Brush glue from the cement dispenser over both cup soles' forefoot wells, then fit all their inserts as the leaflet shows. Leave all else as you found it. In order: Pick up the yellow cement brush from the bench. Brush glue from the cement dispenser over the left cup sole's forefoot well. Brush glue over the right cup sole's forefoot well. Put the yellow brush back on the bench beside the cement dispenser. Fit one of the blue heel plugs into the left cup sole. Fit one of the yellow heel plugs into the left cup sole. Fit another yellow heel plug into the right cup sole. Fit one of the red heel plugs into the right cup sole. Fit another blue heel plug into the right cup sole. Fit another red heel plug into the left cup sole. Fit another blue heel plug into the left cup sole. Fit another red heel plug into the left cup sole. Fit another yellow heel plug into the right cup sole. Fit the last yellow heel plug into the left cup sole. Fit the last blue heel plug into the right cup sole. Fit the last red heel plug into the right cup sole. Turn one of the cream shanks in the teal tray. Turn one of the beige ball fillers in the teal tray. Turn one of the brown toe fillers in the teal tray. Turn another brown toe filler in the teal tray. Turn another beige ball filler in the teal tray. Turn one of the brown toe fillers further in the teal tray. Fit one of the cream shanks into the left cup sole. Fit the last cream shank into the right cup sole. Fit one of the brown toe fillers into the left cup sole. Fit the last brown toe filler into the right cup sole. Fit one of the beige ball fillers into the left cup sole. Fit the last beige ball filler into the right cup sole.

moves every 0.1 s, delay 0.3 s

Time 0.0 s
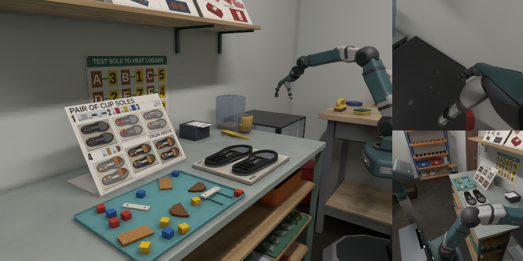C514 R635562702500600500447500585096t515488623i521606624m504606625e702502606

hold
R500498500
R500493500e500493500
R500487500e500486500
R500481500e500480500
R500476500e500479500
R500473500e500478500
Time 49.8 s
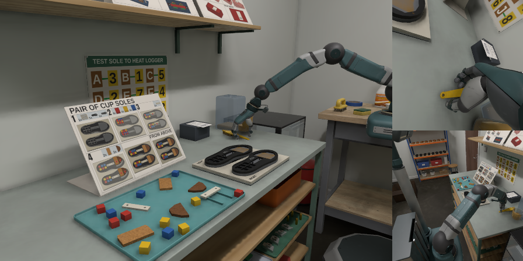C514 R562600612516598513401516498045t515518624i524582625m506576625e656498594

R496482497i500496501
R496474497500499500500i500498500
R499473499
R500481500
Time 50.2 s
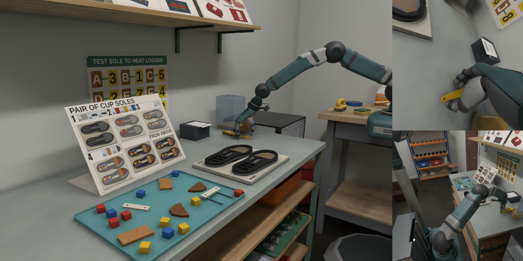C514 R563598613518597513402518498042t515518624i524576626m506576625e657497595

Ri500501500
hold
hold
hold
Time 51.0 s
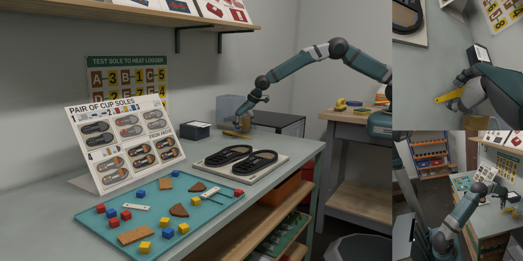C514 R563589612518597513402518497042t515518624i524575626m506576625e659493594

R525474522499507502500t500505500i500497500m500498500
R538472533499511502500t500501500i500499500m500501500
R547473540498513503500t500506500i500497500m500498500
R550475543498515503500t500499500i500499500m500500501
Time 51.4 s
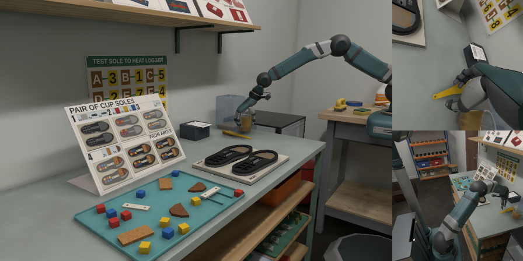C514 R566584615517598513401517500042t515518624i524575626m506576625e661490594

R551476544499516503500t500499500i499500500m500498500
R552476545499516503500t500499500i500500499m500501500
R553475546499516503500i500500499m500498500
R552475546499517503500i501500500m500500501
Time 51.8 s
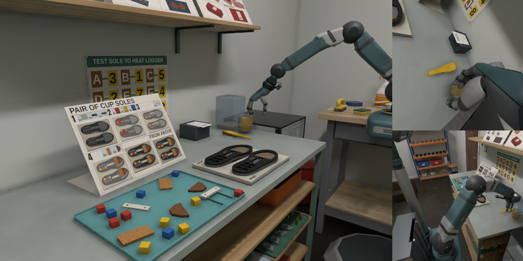C514 R585573631514599507403512520036t515522624i524572626m506575625e676475598

R552476546499517503500t500505499i500498500m500497499
R553476546499518503500t500502500i500499501m500497500
R553476547500518504500t500507499i499498500m500496499
R553476547500518504500t500500501i500499500m500498500
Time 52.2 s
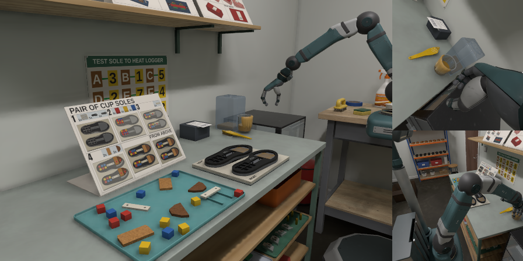C514 R606563649509600503410507542037t515521624i524572625m506574626e693465600

R552477546500518503500t500505499i500497499m500498499
R550478543500517503500t500499500i501500500m500500501
R540483534500514502500t500498500
R528488524500509501500i500501501m500500501
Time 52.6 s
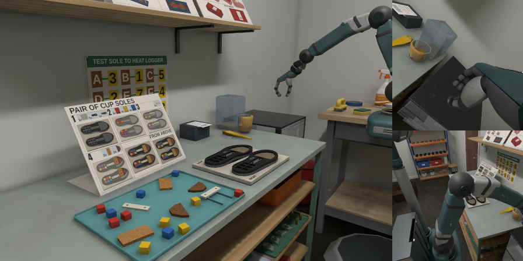C514 R626553667503600500423502564030t515525624i524570625m506570625e706460599

R515494514501505501500
R506498507
hold
hold
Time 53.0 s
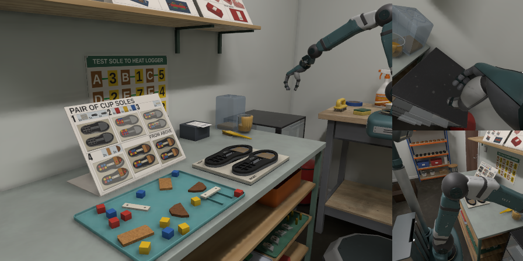C514 R640546678500600500435500576031t515524624i524570626m506570626e713458598

hold
hold
R501500500
hold
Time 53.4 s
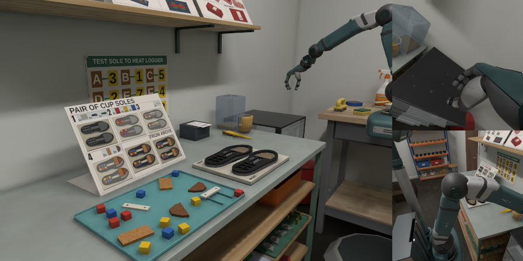C514 R641546679500600500436500577031t515524624i524570626m506570626e714458598

hold
hold
B496500500
B484500500
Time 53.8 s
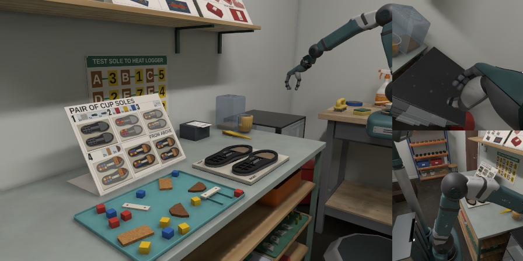C514 R641546679500600500436500577031t515524624i524570626m506570626e714458597

B471500500
R503498498500500500500 B465500500
B471500500
B485500501
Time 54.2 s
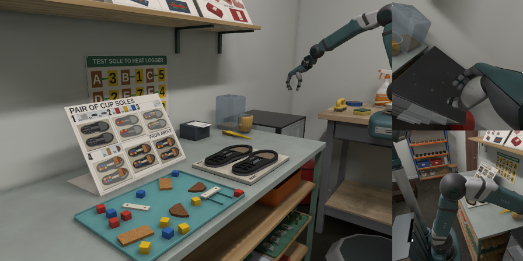C514 R644547677500600500436500577031t515524624i524570626m506570626e716458596

B496500504
B501500509
B501500516
B500500524
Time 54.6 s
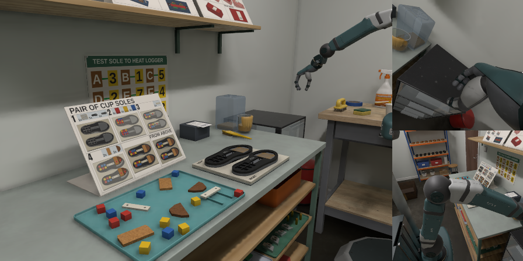C514 R652546670500600500436500577031t515524624i524570626m506570626e725458589

R499500500 B500500531
B500500538
B500500543
R500500499 B500500549
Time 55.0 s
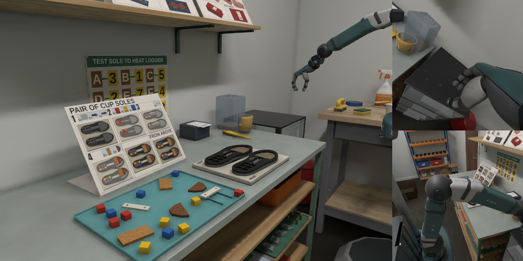C514 R646546665500600500432500573031t515524624i524570626m506570626e723458588

B500500555
B500500561
B500500565
B500500570
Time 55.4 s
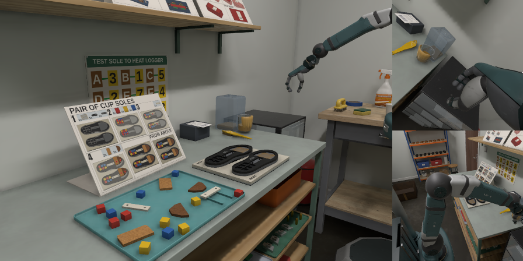C514 R633546650500600500423500564031t515524624i524570626m506570626e720458584

B500500574
R500499499 B500500578
B500500581
B500500583
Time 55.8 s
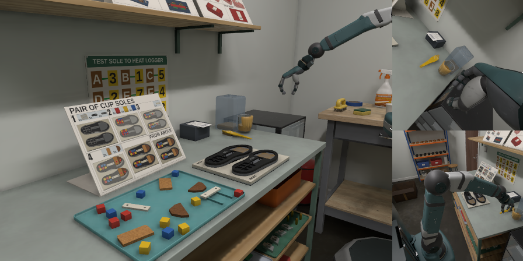C514 R618546625500600500412500547031t515524624i524570626m506570626e717458578

B500500585
B500500587
B500500588
R500500499 B500500588
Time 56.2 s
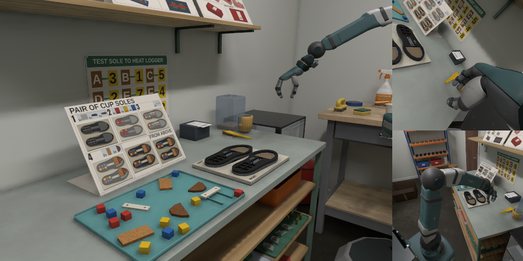C514 R607546592500600500403500525031t515524624i524570626m506570626e714458569

B500500587
B500500587
R500500500 B500500586
B500500584
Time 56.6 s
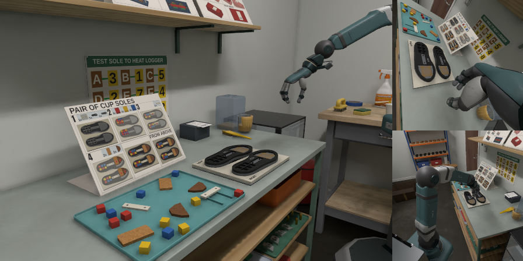C514 R604546549500600500400500497031t515524624i524570626m506570626e713458557

B500500581
B500500578
R500500500 B500500574
B500500570
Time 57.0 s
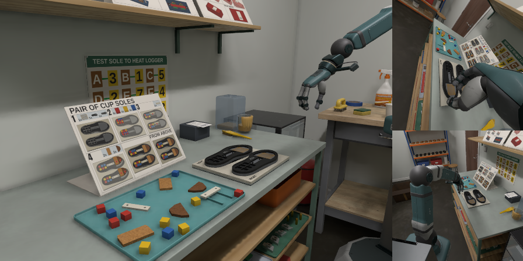C514 R610546518500600500403500475031t515524624i524570626m506570626e715458550

B500500566
R500500500 B500500561
B500500555
B500500549
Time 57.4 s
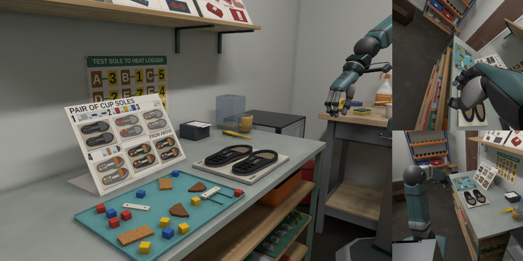C514 R622546489500600500411500455031t515524624i524570626m506570626e718458542

B500500544
R500500500 B500500538
B500500531
B500500524
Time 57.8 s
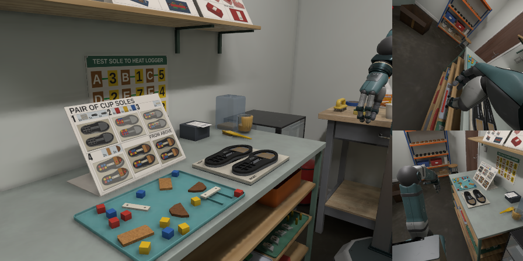C514 R635546469500600500419500442031t515524624i524570626m506570626e721458537

R499500500 B500500517
R499500501 B500500510
hold
hold
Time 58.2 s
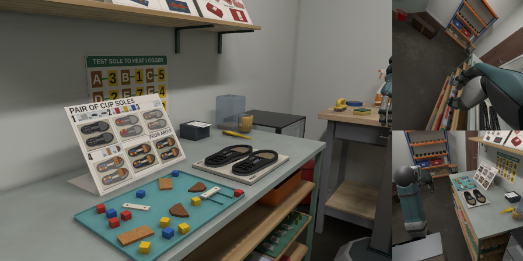C514 R644546459500600500424500435031t515524624i524570626m506570626e724458534

hold
R500500500 B500500498
B500500489
B500500478
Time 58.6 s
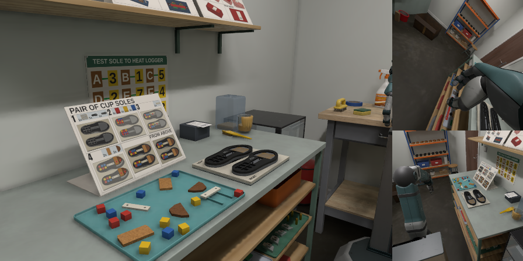C514 R645546459500600500425500434031t515524624i524570626m506570626e724458534

B500500475
B500500484
B503500495
B508500501
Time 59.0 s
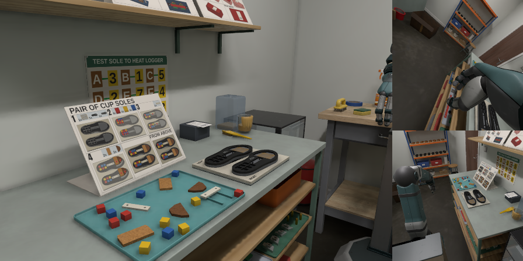C514 R640546463500600500422500437031t515524624i524570626m506570626e724458535

B515500501
B522500501
B529500500
B535500500
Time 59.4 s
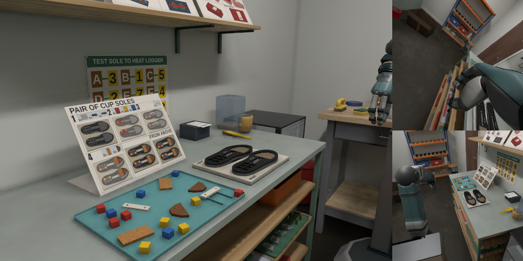C514 R638546464500600500421500438031t515524624i524570626m506570626e722458534

B541500500
B547500501
B552500501
B557500500
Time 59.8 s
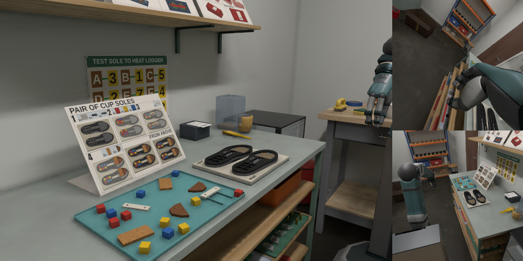C514 R629546454500600500421500438031t515524624i524570626m506570626e714458526

B561500500
B565500500
B568500500
B571500500
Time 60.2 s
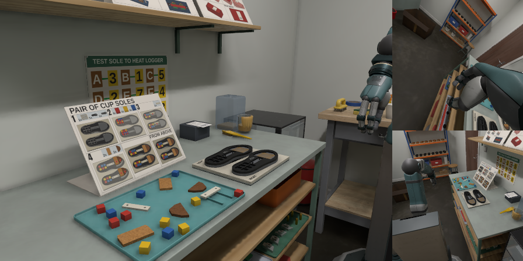C514 R615546437500600500421500438031t515524624i524570626m506570626e700458510

B573500500
B575500501
B576500501
B575500500
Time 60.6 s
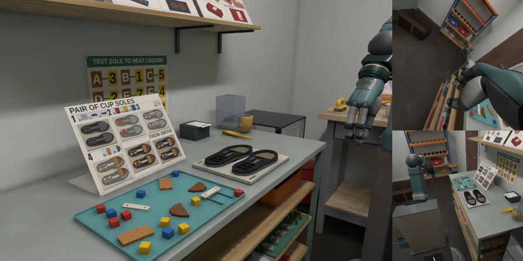C514 R596546415500600500421500438031t515524624i524570626m506570626e682458488

B575500500
B574500500
B573500500
B571500500
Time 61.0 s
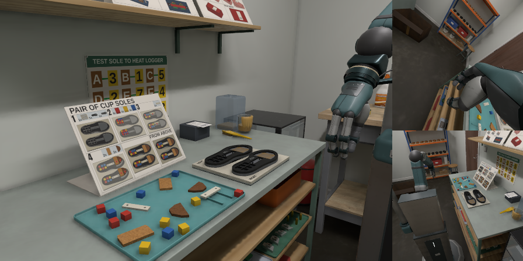C514 R575546391500600500421500438031t515524624i524570626m506570626e661458464

B568500501
B565500501
B561500500
B556500500
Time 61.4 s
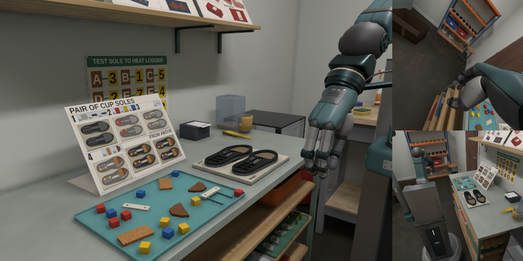C514 R555546368500600500421500438031t515524624i524570626m506570626e641458441

B551500500
B546500500
B540500500
B534500500
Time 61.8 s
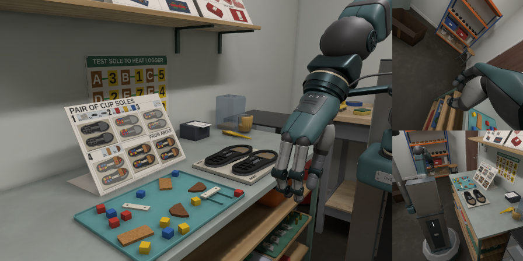C514 R539546349500600500421500438031t515524624i524570626m506570626e624458421

B528500500
B522500500
B515500500
B508500500
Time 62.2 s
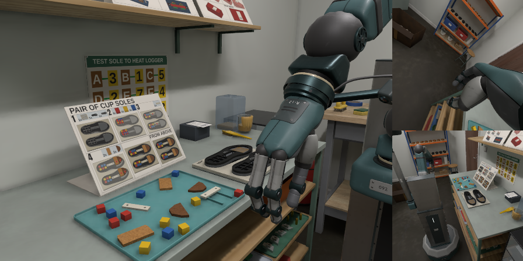C514 R528546336500600500421500438031t515524624i524570626m506570626e613458408

hold
hold
hold
hold
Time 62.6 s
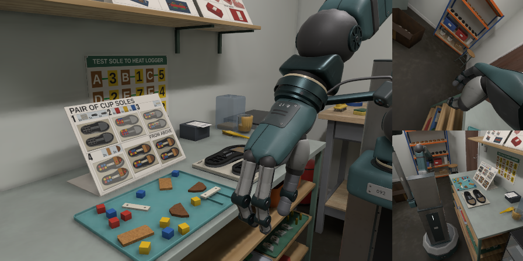C514 R525546332500600500421500438031t515524624i524570626m506570626e608458403

R496500509500502500500
R491500521500505500500
R484499537500508500500
R479499550500511500500
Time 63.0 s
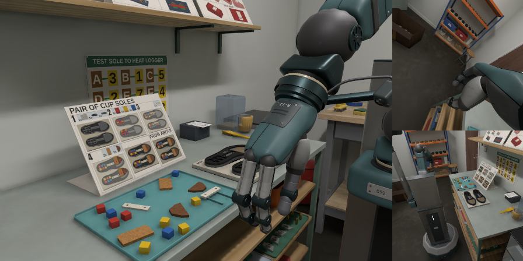C514 R525546333500600500421500438031t515524624i524570626m506570626e608458403

R475500559500514500500
R473500563500515500500
R472500564501515500500
R472500565501515500500
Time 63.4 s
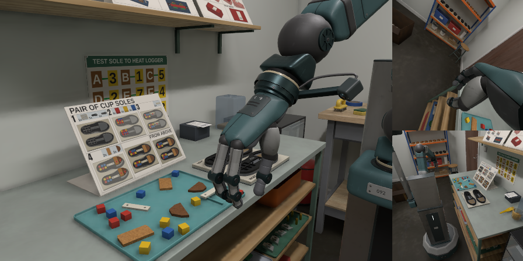C514 R518546349500600500414500449031t515524624i524570626m506570626e610457407

R473500566501515500500
R474500567501515500500
R478500568501515500500
R483499570501515501500
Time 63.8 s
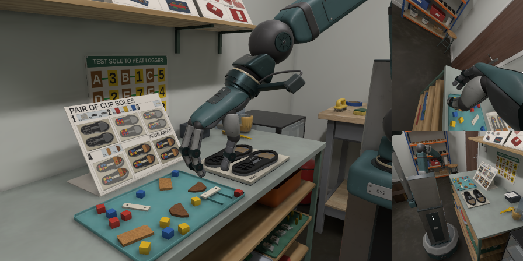C514 R507546374500600500405500469031t515524624i524570626m506570626e609456411

R490499571501515501500
R496500572501515500500
R502500572501515500500
R507500571501515500500
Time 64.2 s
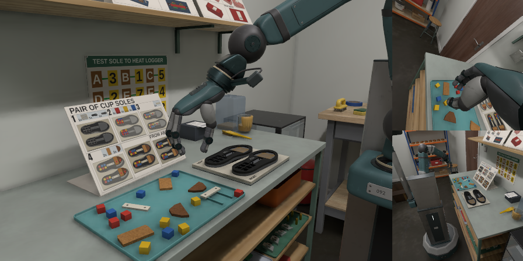C514 R499546400500600500400500490031t515524624i524570626m506570626e607457415

R510499571501515500500
R511499571501515500500
R512500571501515500500
R512500571501515500500
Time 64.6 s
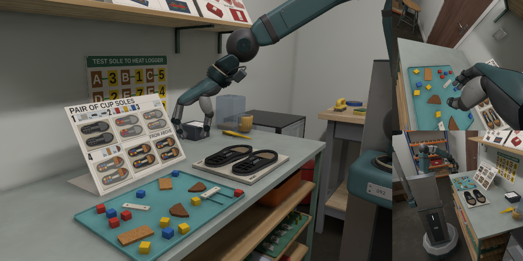C514 R500546428500600499401500512031t515524624i524570626m506570626e608456419

R512500570501515500500
R512500565501514500500
R510500551501510500500
R507500535501507500500
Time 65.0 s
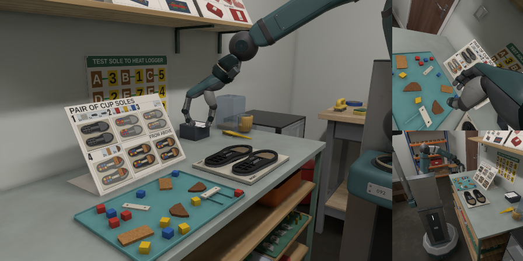C514 R504546456500600500406500533031t515524624i524570626m506570626e609456423

R504500519
hold
hold
R501500502
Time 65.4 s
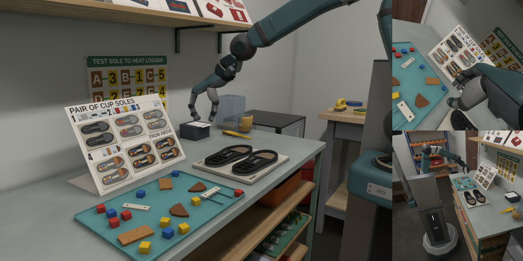C514 R507546473500600500411500545031t515524624i524570626m506570626e607457428

hold
hold
hold
hold
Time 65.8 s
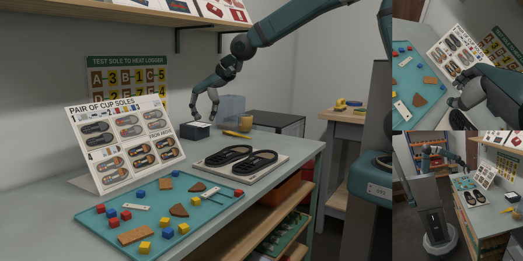C514 R507546475500600500411500545031t515524624i524570626m506570626e606457428

hold
R500500499
hold
hold
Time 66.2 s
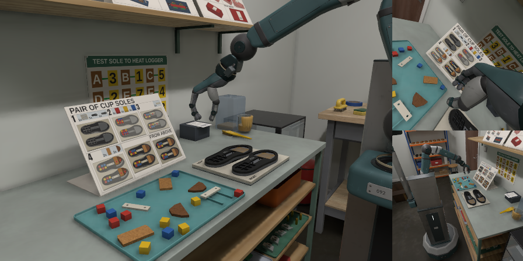C514 R507546475500600500411500545031t515524624i524570626m506570626e606457428

hold
Rt500499500i500501500m500499499
Rt500491502i499510502m499492495
Rt500479502i497520502m499478477
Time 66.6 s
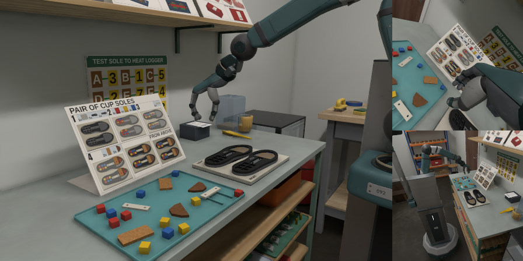C514 R507546474500600500411500545031t515524624i524570626m506570626e607457428

Rt500471500i495527500m499477462
Rt501476498i494524497m499485461
Rt500482497i494516496m500494475
Ri496508497
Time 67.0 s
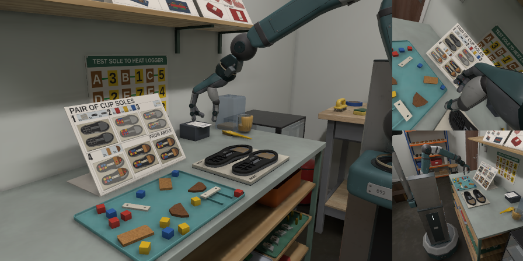C514 R507546474500600500411500545049t515505626i522589628m505549603e607457428

Rm501499494
Rm501500495
hold
R499501499t500511502i499492501
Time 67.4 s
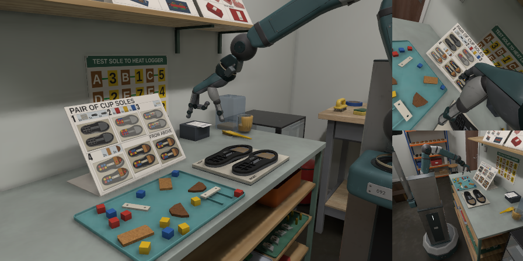C514 R507546474500600500411500545070t515489623i516604624m505543579e607457428

R493506497499499500500t500516502i499487501
R484514494499498500500t500515501
R472525489499497500500t500510500
R463534484499496501500t500508499i500494499
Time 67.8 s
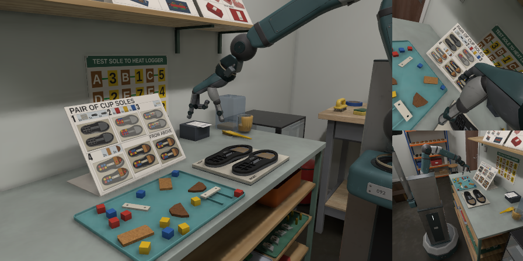C514 R507546474500600500411500545062t515493624i515597626m506543574e606457428

R456539481498496501500t500510499i500491499
R454541480498496501500t500511500i500490500
R454542480498496501500t500511500i500489500
R454542479499496502500t500510500i500488500
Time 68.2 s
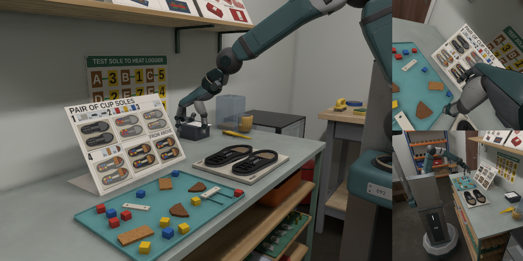C514 R494557469500600498409500541042t515508624i515587626m506543574e596461431

R454542479498497502500t500499500i500498500
R455540480498497502500t500506499i501492499m500500499
R460536482t500502500i500497500m500501500
R468531485499498501500
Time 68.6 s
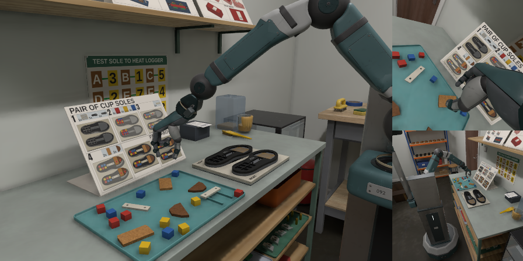C514 R475575461499600496407501536023t515520624i515573626m506543574e577473434

R481524491t500503500i500496500m500500501
R491517496t501513497i502486496m500500498
R497508498t500504499i500495499m500499500
R499502499500500501500t500498501i499504501m500500501
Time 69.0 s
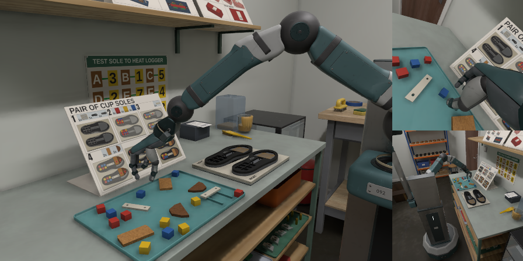C514 R460589455499600493405501533020t515522624i515570626m506544574e562487434

hold
hold
Ri500502500
hold
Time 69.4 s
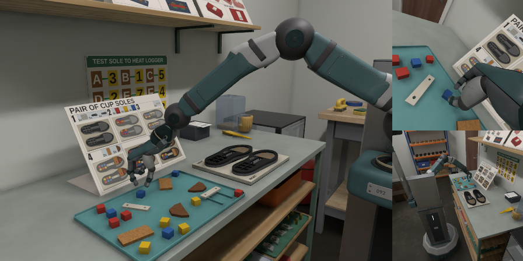C514 R459593454498600493405501532013t515526624i515566625m506543574e559491434

hold
hold
R500506498
R499512497500500501500
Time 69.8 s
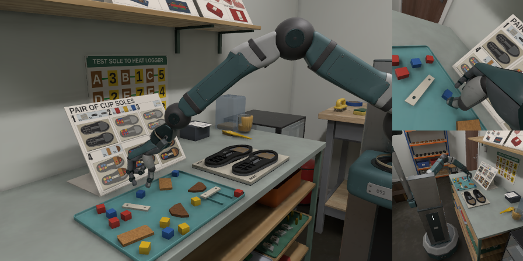C514 R459593454498600493405500533018t515524625i515569625m506544575e559491434

R499516498
R499515499t500507500i500495500
R500509500
Ri500495500
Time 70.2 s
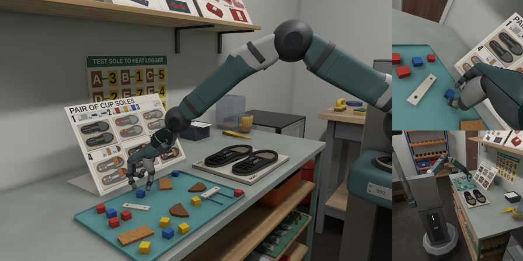C514 R459596453497600493405500532018t515524625i515569625m506544575e558492434

Rt500503499m500500499
Rt500506498i500494498m500500498
Rt501511497i502489497m500500497
R500500499501499500500t501512497i502488497m500500497
